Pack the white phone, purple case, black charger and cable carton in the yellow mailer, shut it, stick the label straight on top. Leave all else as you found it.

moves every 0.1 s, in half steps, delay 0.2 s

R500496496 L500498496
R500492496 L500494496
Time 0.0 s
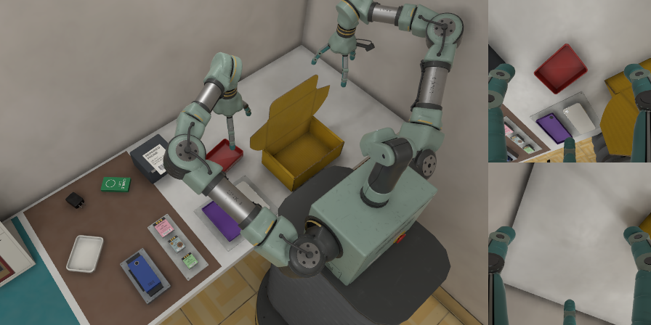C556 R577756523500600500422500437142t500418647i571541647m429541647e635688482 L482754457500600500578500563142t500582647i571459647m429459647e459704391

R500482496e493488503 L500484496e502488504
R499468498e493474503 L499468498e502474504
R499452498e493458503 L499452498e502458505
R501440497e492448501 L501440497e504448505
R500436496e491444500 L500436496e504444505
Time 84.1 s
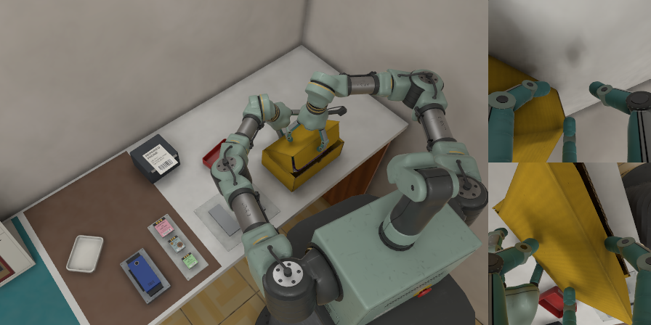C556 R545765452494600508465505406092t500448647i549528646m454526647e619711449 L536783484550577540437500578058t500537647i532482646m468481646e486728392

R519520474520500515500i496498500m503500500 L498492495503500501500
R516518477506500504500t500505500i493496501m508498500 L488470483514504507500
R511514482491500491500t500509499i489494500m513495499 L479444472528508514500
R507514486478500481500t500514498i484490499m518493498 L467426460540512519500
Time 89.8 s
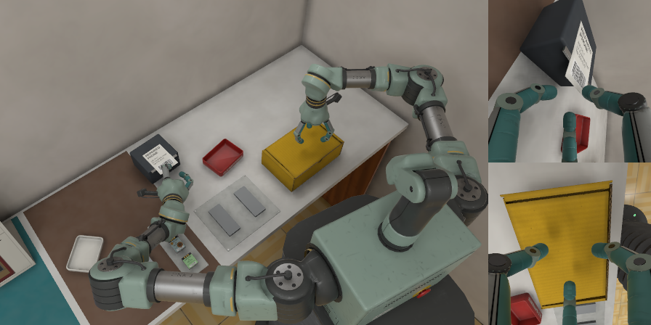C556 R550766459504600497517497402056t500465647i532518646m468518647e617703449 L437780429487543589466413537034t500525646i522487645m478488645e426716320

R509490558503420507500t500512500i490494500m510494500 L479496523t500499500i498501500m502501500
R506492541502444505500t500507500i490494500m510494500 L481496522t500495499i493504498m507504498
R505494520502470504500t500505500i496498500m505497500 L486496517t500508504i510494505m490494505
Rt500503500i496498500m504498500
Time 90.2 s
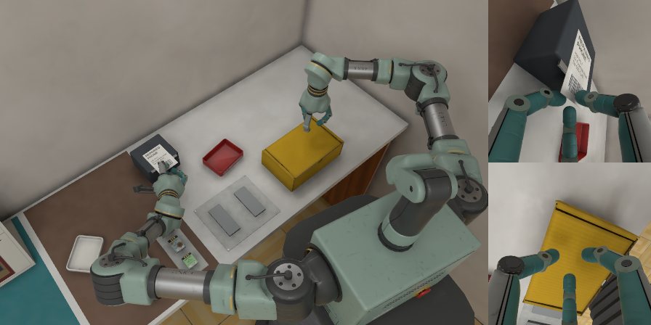C556 R550764470501600500560500420028t500479647i520511647m480511647e618700449 L433780433487543589466413537018t500519644i514492643m486492643e426716322

Rt500506498i494497497m506497497
Rt500501500i498499500m502499500
Rt500504498i494497497m506497497
Rt500498501i502501501m498501501
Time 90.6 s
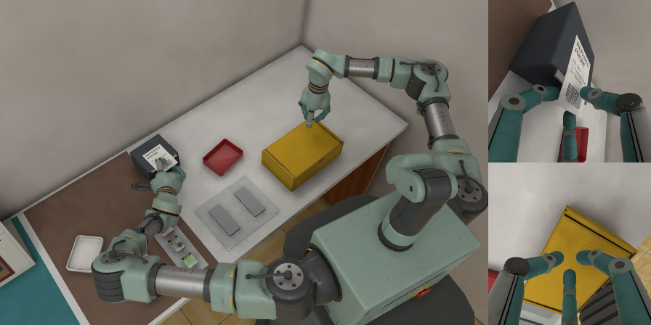C556 R551764470500600500564500423017t500484646i514508645m486508645e618700449 L432780434487543589466413537033t500524646i521488646m479488646e426716323

Ri501501501m498501501 L502498499t500496500i497502500m503502500
Lt500495500
Lt500495500i497502500m503502500
L502496499t500495500i497502500m503502500
Lt500495500i497502500m503502500
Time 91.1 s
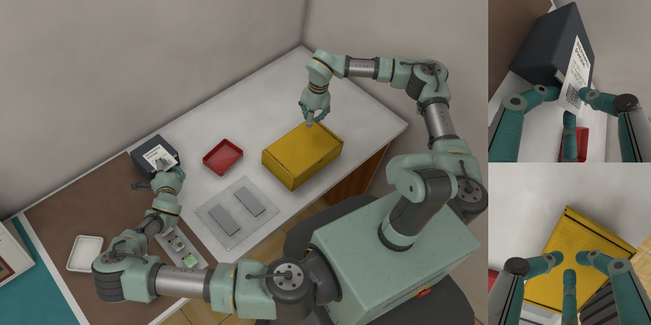C556 R551764470500600500563500423020t500482647i515509646m485509646e618700449 L432780434487543589466413537026t500520646i519489646m481489646e426716323

Lt500495500i496502500m503502500
Lt500495500i496502500m504502500
Lt500501500i496502500
Lt500501499i496502500m504502500
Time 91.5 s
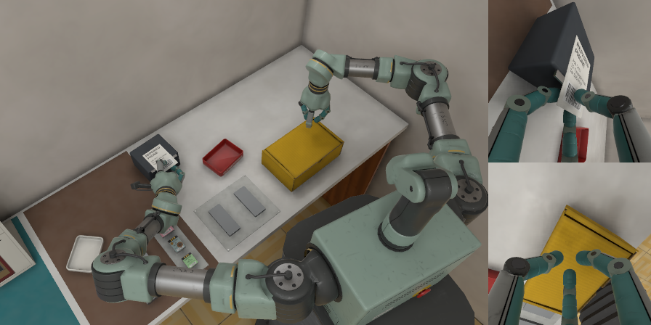C556 R551764470500600500563500423020t500482647i515509646m485509646e618700449 L432780434487543589466413537017t500515647i515491646m485491646e426716324

Li496502500m504502500
Li496502500m504502500
Lt500501500i496502500m504502500
Li496502500m504503500
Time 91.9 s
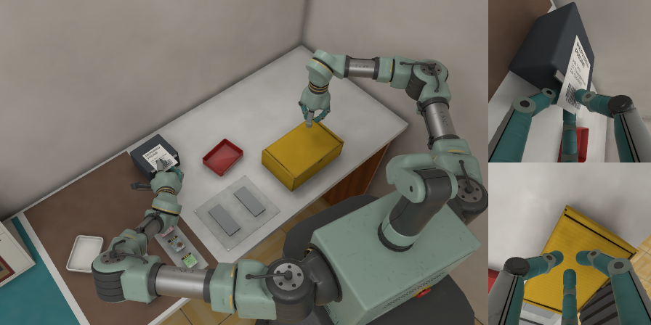C556 R551764470500600500563500423020t500482647i515509646m485509646e618700449 L432780434487543589466413537012t500516646i511494646m489493646e426716324

Li496503500m504503500
Li496503500m504503500
Li496503500m505503500
Lt500497499i496502497m504502497
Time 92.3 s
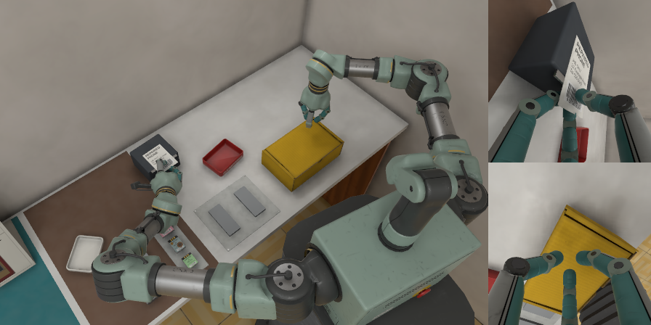C556 R551764470500600500563500423020t500482647i515509646m485509646e618700449 L432780434487543589466413537006t500517646i507496647m492496647e426716324

Lt500493498i491504495m509504495
Lt500490496i488506492m512506492
hold
L503496497
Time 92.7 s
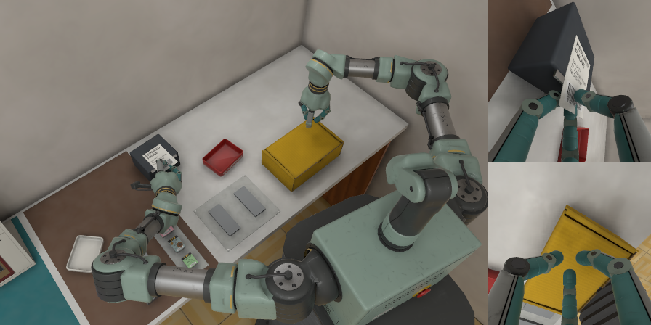C556 R551764470500600500563500423020t500482647i515509646m485509646e618700449 L432780434487543589466413537002t500514646i505499646m494498646e426716324

L508488490
L516474482
L528454470t500493497i489503494
R503496497 L536434459
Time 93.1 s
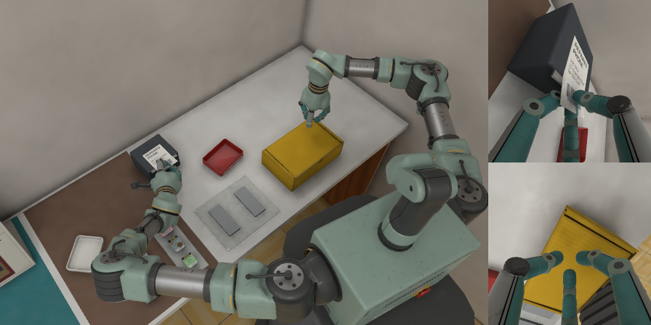C556 R550764471500600500563500423020t500482647i515509646m485509646e618700449 L433779434487543589466413537000t500513645i505500646m494499646e426715323

L546426457
L557428461
L580446479
L606464500
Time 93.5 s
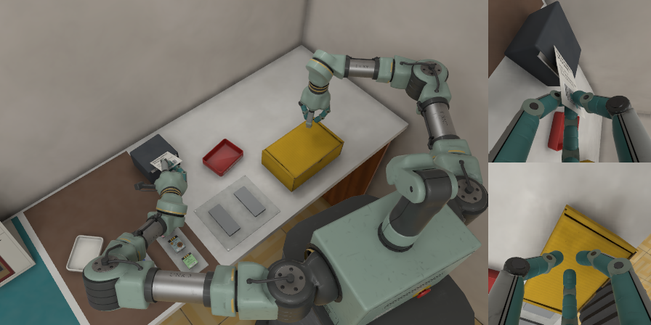C556 R551764470500600500563500423020t500482647i515509646m485509646e618700449 L440767426487543589466413537000t500512645i505500646m494499646e424708316

L626484515
L636492524501502497500e517516600
L637496526
L638496527
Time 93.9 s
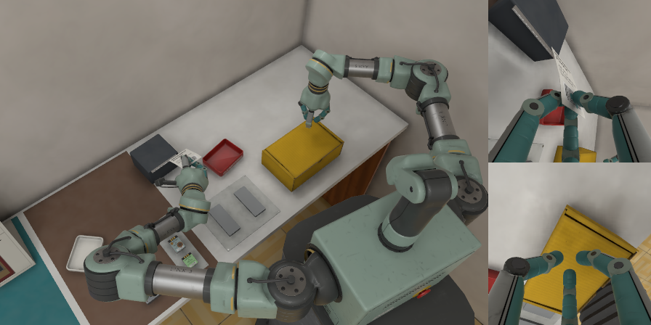C556 R550764470500600500563500423020t500482647i515509646m485509646e618700449 L459763428487543589466413537000t500512645i505500646m494499646e426709326

L637496526502500499500
L639496525
L637496526502500499500e570548624
L638496527502500499500e580548622
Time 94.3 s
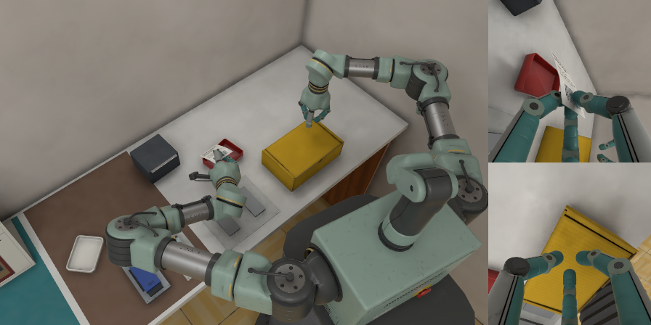C556 R551764470500600500563500423020t500482647i515509646m485509646e618700449 L483763433488543590465414536000t500512645i505500646m494499646e433716347

L638496527502500499500e590552615
L637496526502500499500e599554607
L636496524502500499500e606554597
L634494525e613550589
